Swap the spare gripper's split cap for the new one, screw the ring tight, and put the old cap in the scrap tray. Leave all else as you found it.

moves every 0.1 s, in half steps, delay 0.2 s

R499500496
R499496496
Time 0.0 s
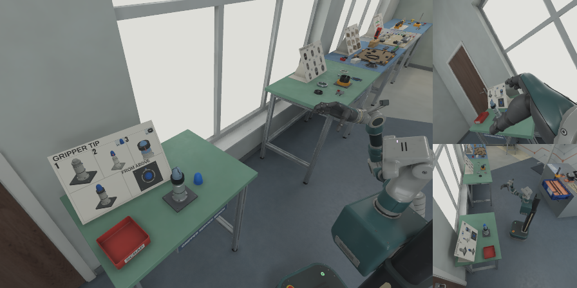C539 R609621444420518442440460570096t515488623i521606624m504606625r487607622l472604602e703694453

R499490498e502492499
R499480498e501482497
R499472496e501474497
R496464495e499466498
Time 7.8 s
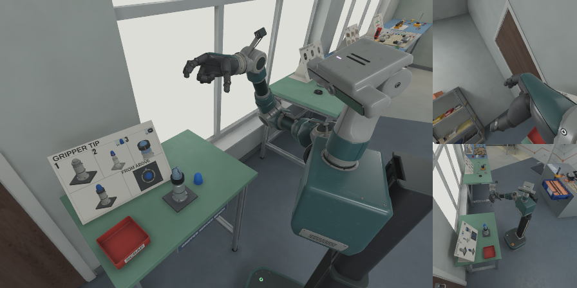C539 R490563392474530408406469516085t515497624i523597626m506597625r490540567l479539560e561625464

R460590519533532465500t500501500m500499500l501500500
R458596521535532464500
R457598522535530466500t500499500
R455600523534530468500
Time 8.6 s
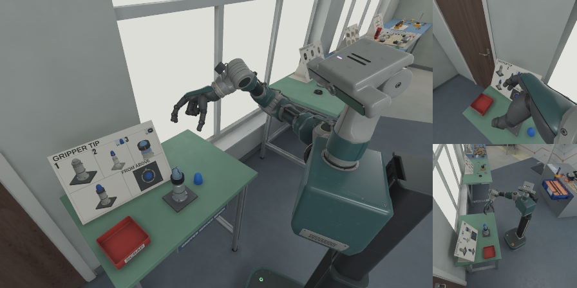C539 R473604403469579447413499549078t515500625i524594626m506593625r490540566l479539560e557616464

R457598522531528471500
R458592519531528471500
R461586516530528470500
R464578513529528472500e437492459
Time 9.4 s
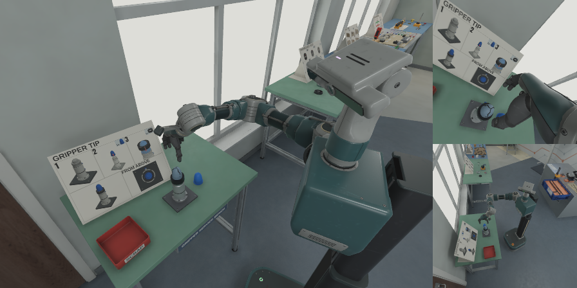C539 R456646415499600499443500582078t515500625i524594626m506593625r490540566l479539560e531613450

hold
hold
hold
R501500496
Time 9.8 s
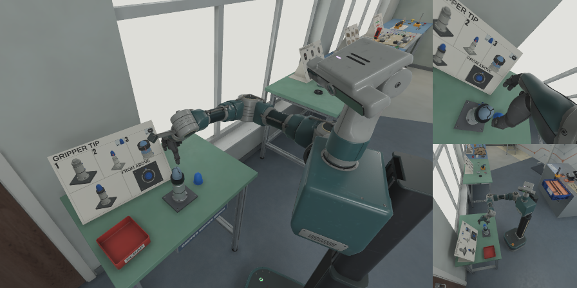C539 R456646415500600500445499583078t515500625i524594626m506593625r490540566l479539560e531613450

R500500494499500498500
hold
R501498496500500500500
hold
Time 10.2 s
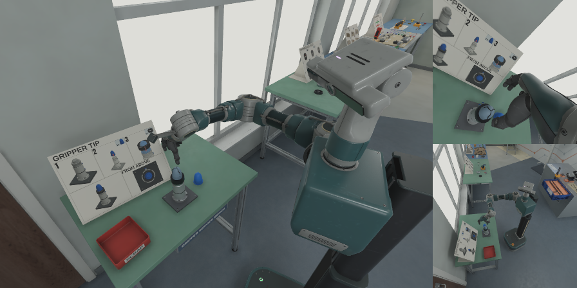C539 R455646415500600500445500583078t515500625i524594626m506593625r490540566l479539560e530613449

hold
R506520494t500502500i500496500m500496500e506500505
R513544490t500503500e509498508
R517568488e511514507
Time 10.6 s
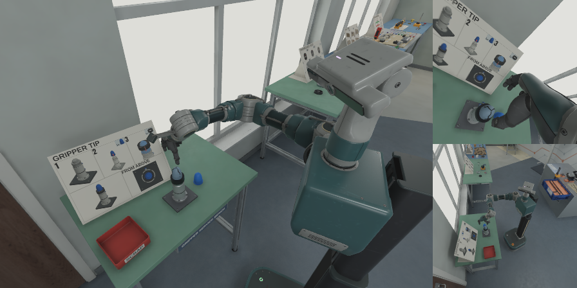C539 R455646415500600500445500583078t515500625i524594626m506593625r490540566l479539560e530613449

R515582487t500499500
R510588491t500504500i499497500m500497500r500500499l500500499
R505584494t500500499i500499500m501500500r499500500l499500500
R501570497t500501500i500499500m500499500r499500500
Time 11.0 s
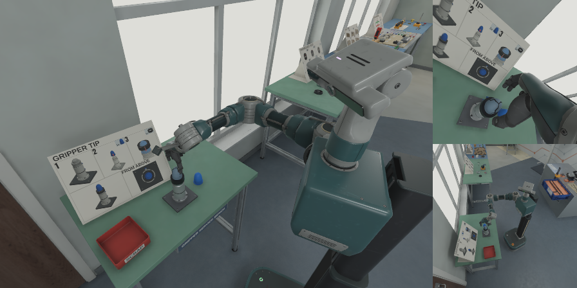C539 R458660413500600500445500583072t515502625i524590625m506589625r490540566l479539560e532616450

R501550497502500499500i500501500m500501500r500500501
R501526497t500501500r501500500l501500500
R501506496500500500500m500501500l501500500
hold
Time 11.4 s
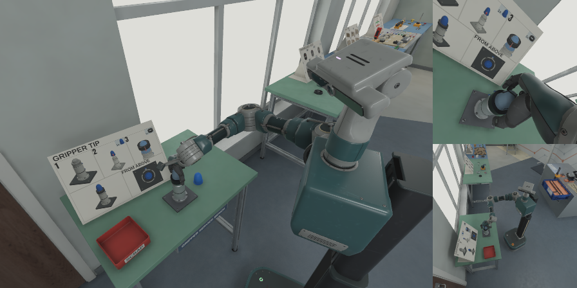C539 R459676413501600501444500583070t515504625i524589626m506588625r490540566l478539560e533625449

R501498497
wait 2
R502498499
Re501492502
hold
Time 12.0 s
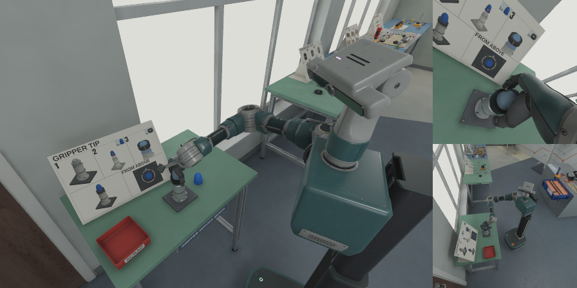C539 R459676413501600500444500583069t515505624i524589625m506589625r491540566l479539560e533625449

hold
hold
R501500497t500505500i500495500m500494500
R501502497500498500500t500511500i500489500m500489500
Rt500512500i500489500m500488500
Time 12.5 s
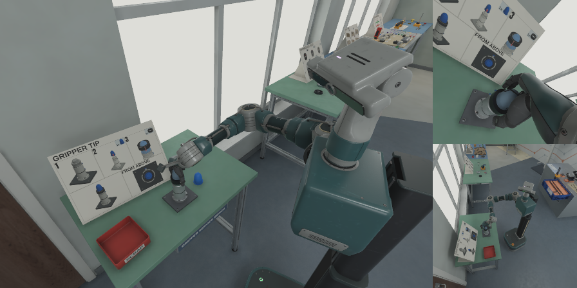C539 R459676413501600500445500583069t515505624i524589625m506589625r491540566l479539560e533624450

Rt500501500i500501500m500500499
R502498499t500509499i500499500m500499499r499500498l500500499
R502498499500496500500t501521497i499493499m500494498r500500497l500500497
R500498500500472500500t502528495i499488499m500489498r500500497l501500497
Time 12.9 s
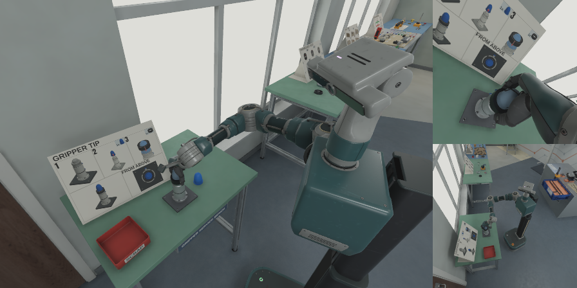C539 R459676413501600500444500583055t515510625i524582626m506580625r490540566l479539560e534624450

R498498501500442500500t501526495r500500497l501501497
R500498500501414502500t502530493i499484497m500486497r500500497e560478546
R500498500501394502500r500500497l500500498
R502498499500388500500i499485498r500500497l500500498
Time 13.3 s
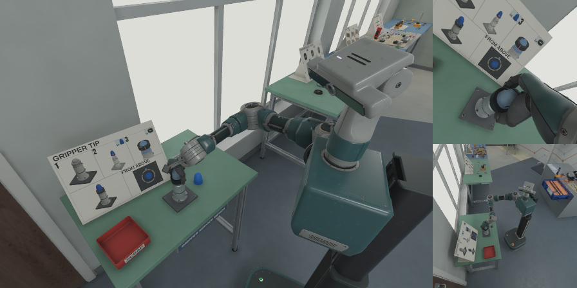C539 R459676413501600500422501563050t515514624i524580626m506578624r490540562l479540556e541622456

R501498496498390501500t501529494m499487497l500500498e546444532
R503498495498404501500t500526495r500501497l500501498e519418519
R503496495498422501500t500525495i499485498m500487497l500501498e502424508
R503496497498432501500t501523496i499485498m500487497
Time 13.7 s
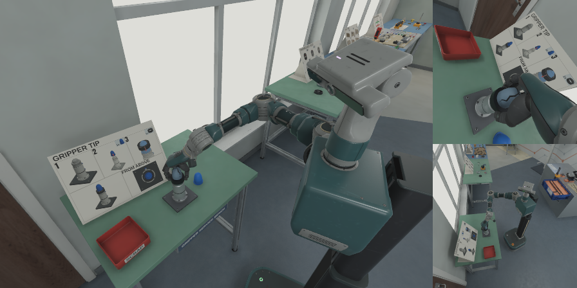C539 R459676413501600501401502488050t516515624i524581625m506579625r490540559l479540553e550610462

R503496497498434501500i499486498m500488497r499501499l500501499e497496499
R506496498498434501500t502522496
R505496496498432501500r500501499e480524489
R505496496500428500500m500487497r500502499
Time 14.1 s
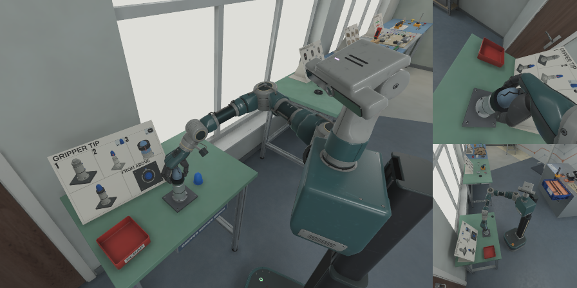C539 R459676413501600501415501447050t515515624i524581625m506579625r490541557l478541552e549606462

R506496498500416500500t502523496i499484498m500486497
R506496498500402500500m500485497
R506496498500392500500t503523495e418520444
R506498498499386498500
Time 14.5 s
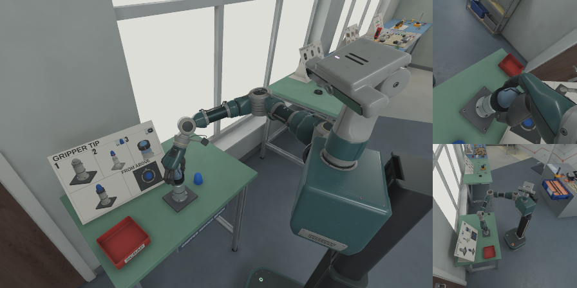C539 R458676413500600501464501407050t514516624i524582625m506580625r490543556l478542551e540614456

R506498500499384498500m500485496e402500415
R506498500499384498500
R507498502502384499500
R507498502502384499500t506524495e430488411
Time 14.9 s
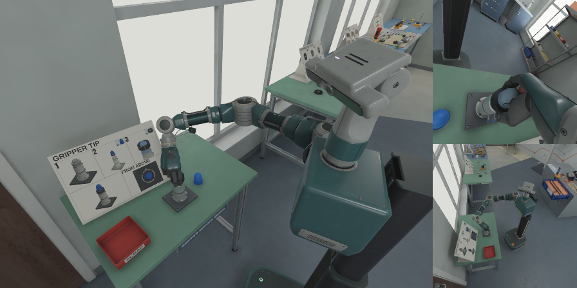C539 R458676412500600500544500410050t513515624i524581626m505580625r490543556l478542551e521614440

R507496502502398499500
R506496505502420499500
R506496506501452497500
R504496505504480499500
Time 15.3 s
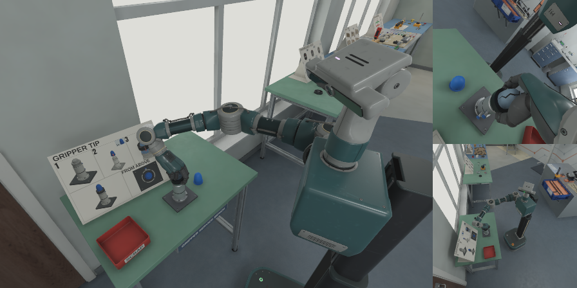C539 R459676412500600499595500467050t514514624i523580625m505578625r490543556l478542551e512612427

Rt505526495i499487498m501488497
hold
R504498507t505522497i499489499m500490498
Rt502509499i500496499m500496499
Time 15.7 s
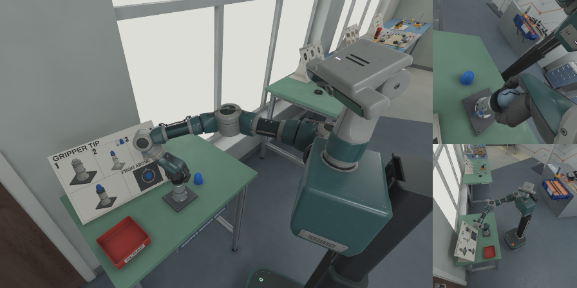C539 R459676412500600500598500482050t514513624i523579625m506578625r490543556l478542551e511612426

R504498507500502500500t500499500i500501500m499500500
Rm500501500
R503498503502504499500t501499500i500502500m500501500
R503498497502526499500t501499500i500502500m500502500
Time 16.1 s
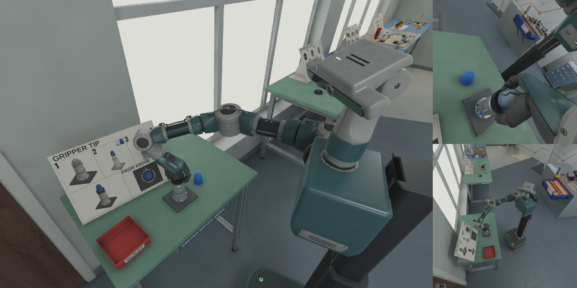C539 R459676412501600500598499481054t513511624i523581625m505580625r490543556l478542551e511612426

R502498493500554500500t501496500i500505500m500504500e512506517
R502498493500584500500t502492500i500507500m501508500r500500503l500498504
R502498493500606500500t501495500m501506500r500498506l500499503e545512563
R504500492500618500500t501498500r500496505l501498506
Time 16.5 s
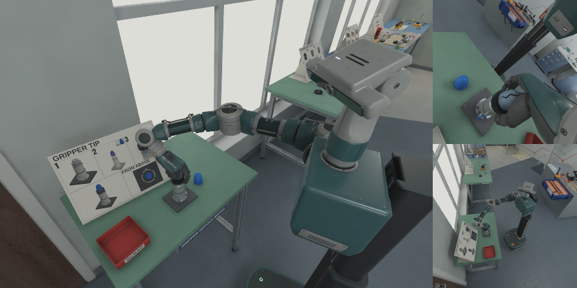C539 R459676412501600500589500455061t514508624i523584625m505583625r490543556l478542551e513613429

R505498494501620502500r500498505l501499504e583508591
R503496495499620503500r500499505l501499504
R501496496499620503500t500501500r500501503e593494578
R501498497498612501500r500500502
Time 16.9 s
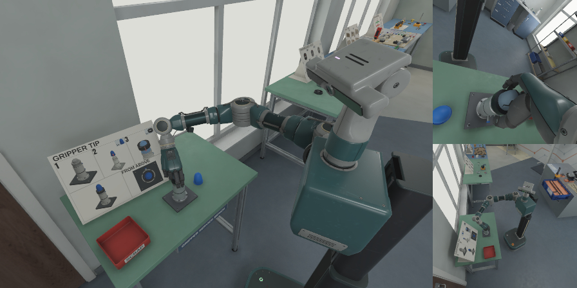C539 R459676412501600502524502403069t515505624i523589625m506588625r490540563l479539558e526615445

R502498499499602503500r500500501e574472548
R501498497499592503500r500500501e557458535
R501498496499578503500r500500501
R501500496499566503500
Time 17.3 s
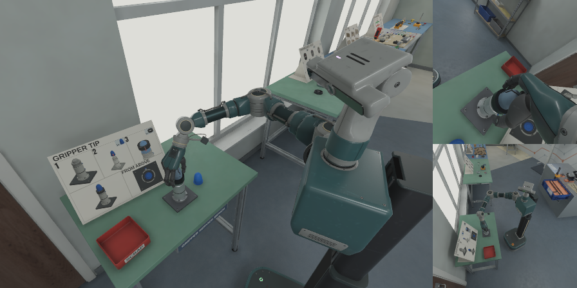C539 R459676412501600501440502420068t515505624i523589625m506588625r490540566l479539559e546608460

R501500497501562502500e509454503
R503500497500560500500e504464501
R503498497500562500500e505498503
R501498497500564500500r500500499
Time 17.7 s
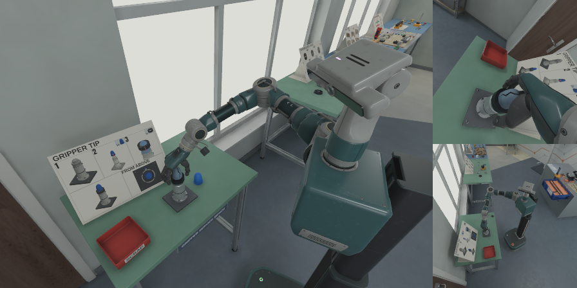C539 R459676412501600501413501451068t515505624i523589625m506588625r490540567l479539559e548601461

R500500500500564500500
R499500498500572500500
R499500498501588502500
R499500498501600502500e447516471
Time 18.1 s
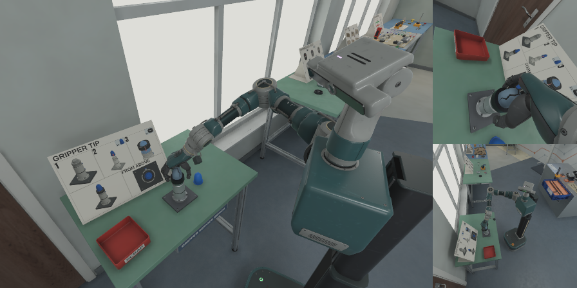C539 R459676412501600500400501496068t515505624i523589625m506588625r490540566l479539559e548602461

R500500500502610499500
R500498500501616497500
R501500497501620497500e419524435
R501500497501620497500
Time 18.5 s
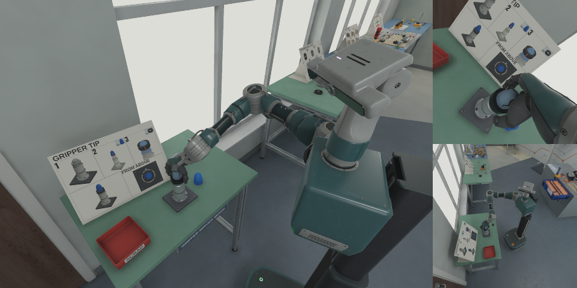C539 R459676413500600500425500566068t515505624i523589625m506588625r490540566l479539559e538606455

R503502495501620497500e429500428
R505504494499620498500e427464420
R503498495501620497500e439466425
R503496495499614498500e453480435
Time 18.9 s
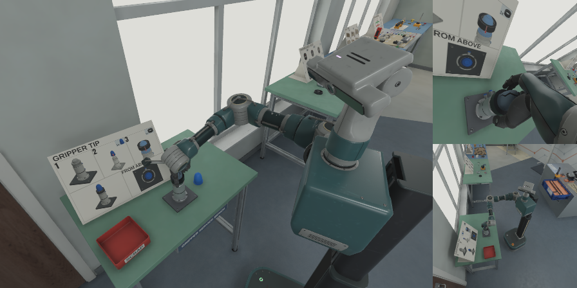C539 R459676413500600500504500600068t515505624i523589625m506588625r490540566l479539559e522610441

R503498495499598498500e466486450
R501498497499574498500
R501498497499538498500
hold
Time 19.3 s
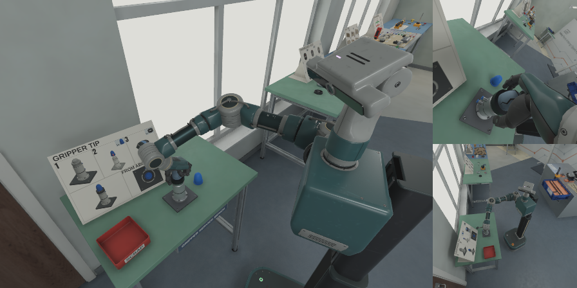C539 R459676413500600501573499568068t515505624i523589625m506588625r490540566l479539559e512604428

hold
R504500492t500502500i501499500m500499500e496488495
R507500489500498500500t500507500i501493500m500493500
Rt500513500i500488500m500488500
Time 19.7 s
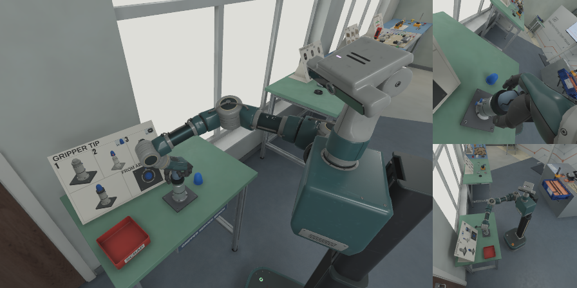C539 R459676413501600500579499561068t515505624i523589625m506588625r490540566l479539559e511605427

Ri500488500m500489500
Rt500506500i500501500m500501500
R504498499500494500500t501515499i499498500m500499499r500500497l500501498
R502498499500470500500t502526496i499492499m500494498l500500497
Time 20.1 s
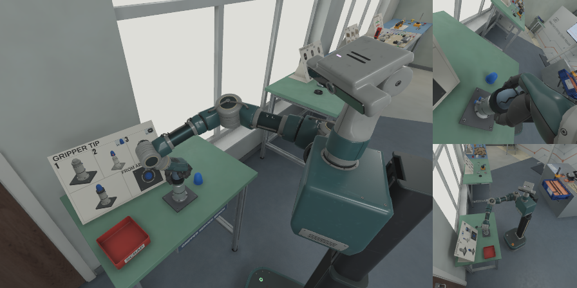C539 R460676412501600500579499561052t515511624i524579626m506578625r490540566l479539559e511603426

R503498501500440500500t502528495i499490499m500491498r500500497l501500497
R503498501500410500500t502531493i499484497m500487497r500500497l501501498e518466526
R501498504501390502500r500500497l501501498
R499498504501380502500m500487497r500500497l500500498e538456547
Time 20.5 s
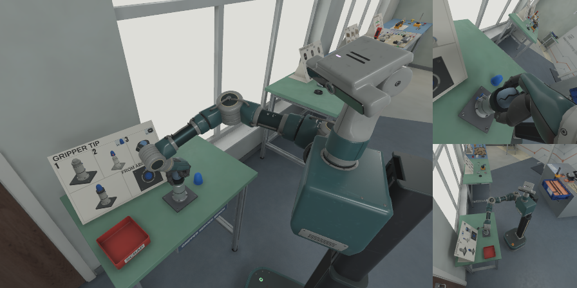C539 R459676412501600500557500582050t515514625i524581626m506578625r490540562l479539556e512601428

R497498503500380500500r500500497l500500498
R496498501502382499500t503529493i499486498m500489497l500500498e553464557
R496496499501382502500t503528494i499487498r500501498l500501498
R497498497501380502500t503527495m500490498e572476563
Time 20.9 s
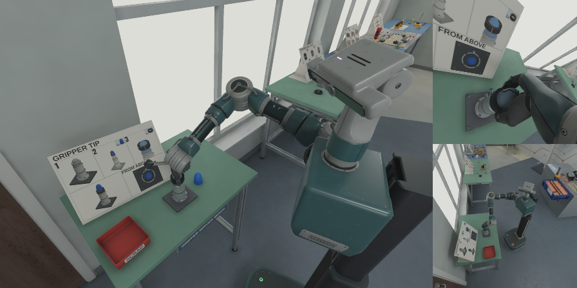C539 R460676413501600500463500593050t514514625i524579625m506577625r490540559l479540553e523590441

R498498494499380503500t503526495i499488499r500501498l500501499
R500496494498384501500t503525495m500491498r499501499l500501499e570488549
R501498491500392500500t503523496
R501498489501416502500r500502499e529478514
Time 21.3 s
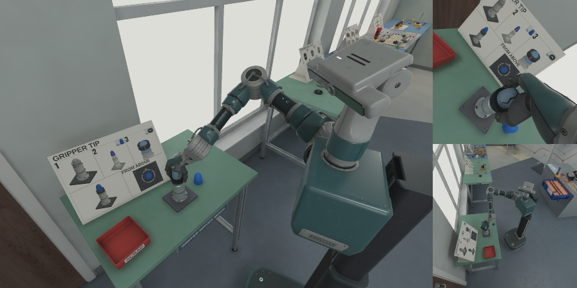C539 R459676413501600501405501530050t515514624i524581626m506578625r490541557l478541551e538586453

R503498489498444501500t503523496i499486498m500489498
R503498489498460501500
R503498489497464499500
R505498490497464499500
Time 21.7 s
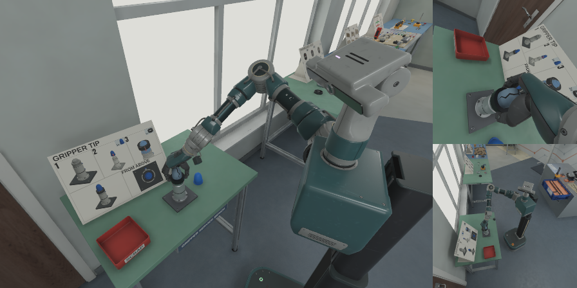C539 R459676413501600501401501485050t513515624i524580626m505579625r490543556l478542551e541582455

R503498489500464500500t506523496m501488497e497496497
R503498489500462500500e513540521
R503498489497458499500e528588542
R505498490497452499500e527604540
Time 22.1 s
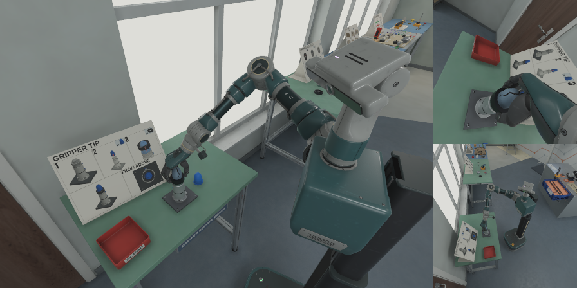C539 R459676413500600502410501456050t513514624i524580625m506578625r490543556l478542551e542581454

R505498490499450498500t507525495i499488498m500490497e513590523
R507496489499448498500e498568507
R507496489497438497500e486558496
R507498489497418497500
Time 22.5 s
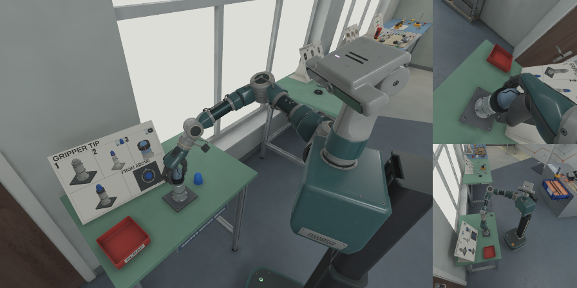C539 R458676413500600502428501431050t514514624i524580625m505578625r490543556l478542551e545596460

R508498487499402496500
R508498487499390496500i499486498m501489497e422538445
R510498486499382496500e410522427
R510498486499380496500e404514413
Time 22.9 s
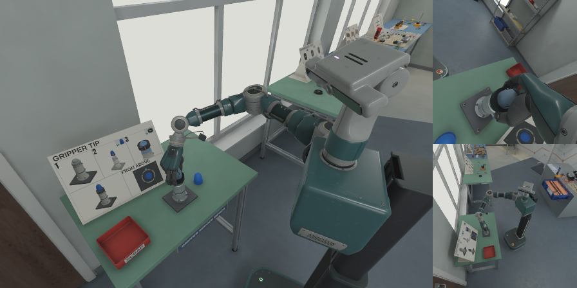C539 R458676412499600502482502402050t515514624i523580625m505578625r490543556l478542551e539607456

R511498488499380496500e409510405
R512498490501378496500e416508400
R510498491501382496500e435500407
R510498491503400495500e450496426
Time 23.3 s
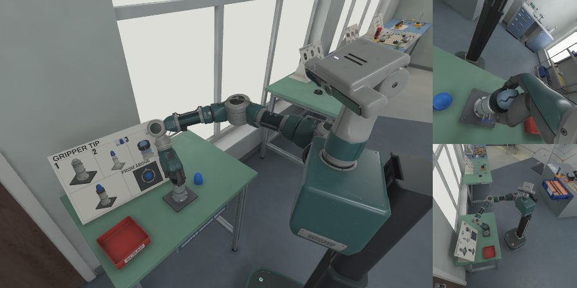C539 R458676411498600500573501432050t516512624i524579625m506576624r490543556l478542551e517610435

R508498493503424495500t502527495i499489499m500493499e469492447
R506498494501458497500e480502471
R506498494501486497500t500527495e493502485
Re495506491
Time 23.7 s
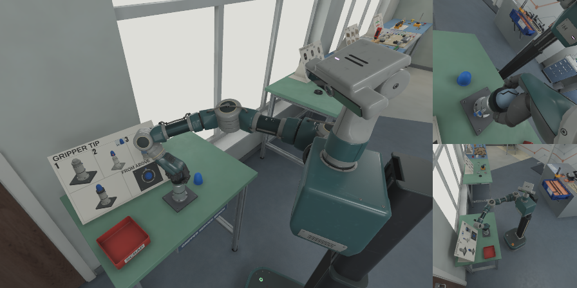C539 R459675411499600500598501481050t518513624i524579625m506576625r490543556l478542551e511608426

hold
Rt499519498i499492499m500495499
Rt500505500i500498500m500498500
R506498494499502498500t500499500i500501500m500501500
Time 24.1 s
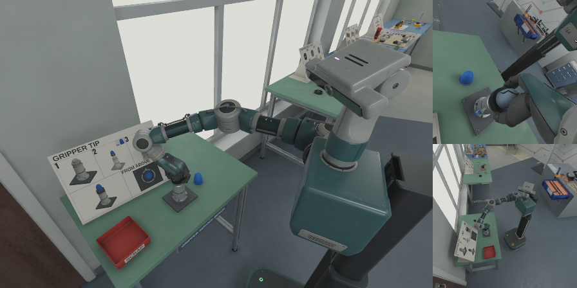C539 R459675411500600501598500482051t517512625i524579625m506577625r490543556l478542551e511608426

Rt500499500i500502500m500502500
R505500494499508498500t500499500i500503500m500503500
R503500497500534500500t500499500i500503500m500503500
R502498499500564500500t500497500i500506500m500507500r500499502l500499501
R503498503500592500500t499495499i500506500m500508500r500498504l500499503e530508549
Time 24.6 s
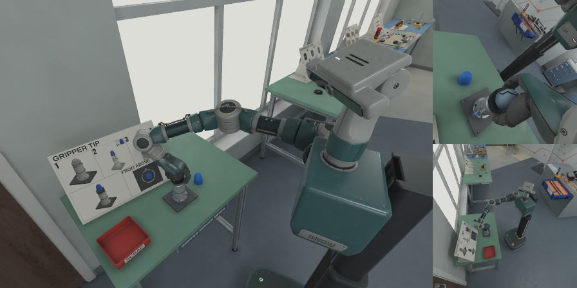C539 R459675410500600500597500476057t518508625i524582625m506579625r490543556l478542551e511608426

R503498503500612500500t498496499m500507500r500499503l500499503
R501498504500620500500t498499500r500499506l501499505e569502585
R501496502500620500500l500500503
R502496499498620501500r499500503l500500503e589490583
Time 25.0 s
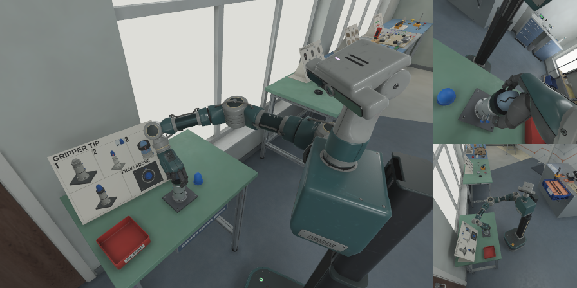C539 R459676412500600501549501413069t516504624i524588625m506588625r490541561l478540555e522610442

R501496497498620501500r500500502
R501496497498610501500t500501500r500500502l500500502
R501498497499600503500
R501498496499584503500r500499501
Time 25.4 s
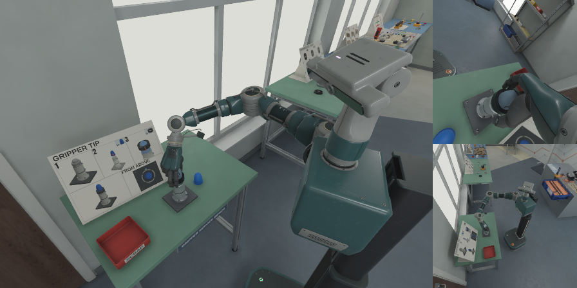C539 R459676412501600501475502403068t515505624i524588625m506588625r490541564l478540558e536608454

R501498496499566503500r500499501l501499501e522446510
R501498496501554502500
R501498496500550500500e491426486
R503500495500548500500
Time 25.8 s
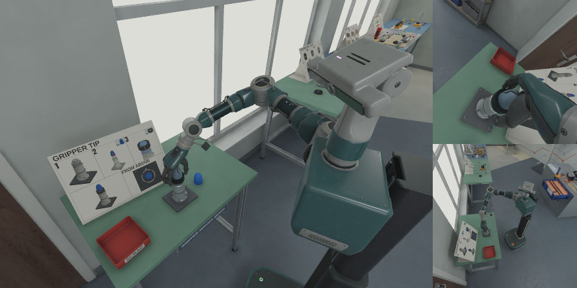C539 R459676412501600501423501436068t515505624i524588625m506588625r490540566l479539560e545596460

R503500497500546500500e482434474
R503500497500544500500e492472488
R501500497500544500500e504512505
R502500499500544500500e512540517
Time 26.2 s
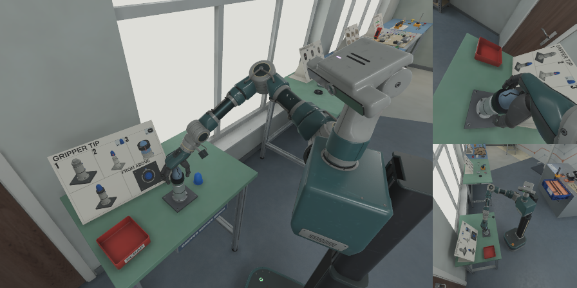C539 R459676412501600501408501462068t515505624i524588625m506588625r490540566l479539560e543584456

R502498499500544500500e510550518
R501498497500548500500e504558513
R499500498502572499500e489564504
R500500500502598499500
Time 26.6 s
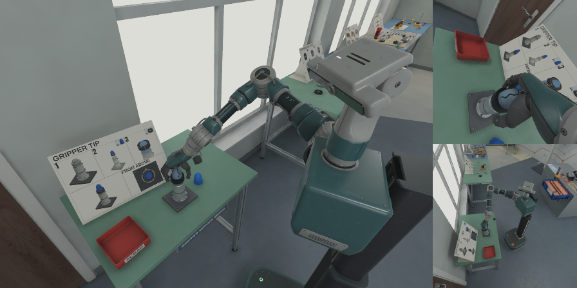C539 R459675412501600500400501498068t515505624i524588625m506588625r490540566l479539560e544592459

R500498500501612502500e438526463
R499500498501616502500
R501500497502618499500e420514437
R503500497501620497500e419506427
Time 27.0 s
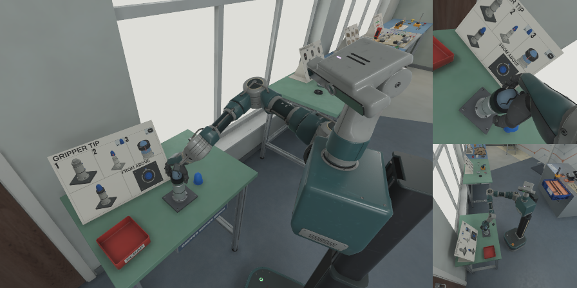C539 R459675413500600500421500561068t515505624i524588625m506588625r490540566l479539560e537599455

R505500494501620497500
R506500492501620497500e437522432
R506500492499620498500e446514433
R504500492499618498500e453504437
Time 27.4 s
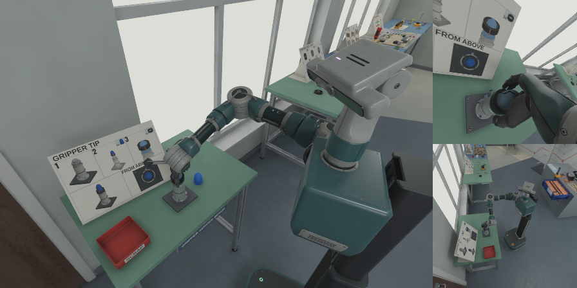C539 R459675413500600500508500600068t515505624i524588625m506588625r490540566l479539560e519604438

R505500494499602498500
R503498495499582498500
R503500497499548498500
hold
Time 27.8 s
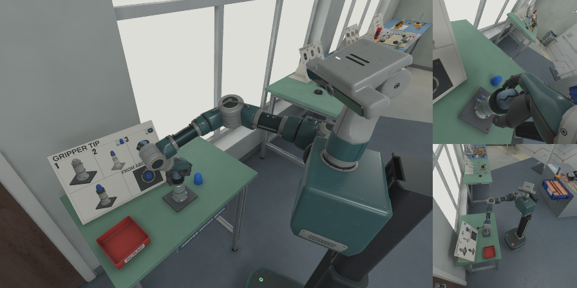C539 R460675412500600501570499571068t515505624i524588625m506588625r490540566l479539560e513605430

R501498496500502500500
hold
Rt500502500i500498500m501498500
R501498497501498502500t500508500i500493500m501492500
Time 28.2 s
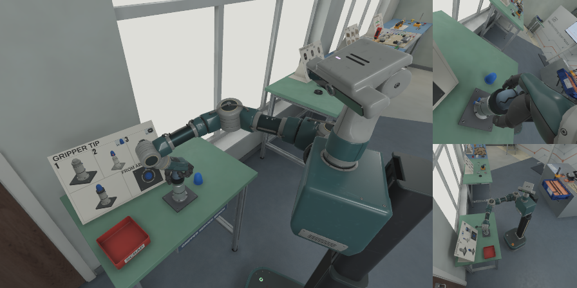C539 R460675412501600500580499560068t515505624i524588625m506588625r490540566l479539560e512608428

R499498498t500512500i500488500m500488500e499490498
R499498498500498500500t500502500i500499500m500499500
Rt500509500i499499500m500499500r500500498l500500499
Rt501519498i499494500m500496499r500500497l500500497
